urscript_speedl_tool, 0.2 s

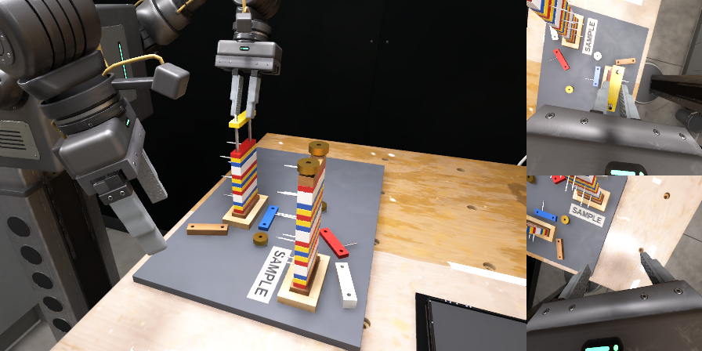R -125 218 313, 29 96 7, 24 0 -97, 89. L -39 193 609, -13 93 -34, -94 0 35, 19. Base. Camera 436, 0 48 88, 100 1 0

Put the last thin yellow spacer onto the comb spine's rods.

speedl(in_tool([0.000, 0.000, 0.000, 0.00, 0.00, 0.00]), a=5) # right
rq_move(49) # right
speedl(in_tool([-0.051, -0.002, 0.119, 0.00, 0.00, 0.00]), a=5) # left
rq_move(235) # left
set_base([0.000, 0.000, 0.00])
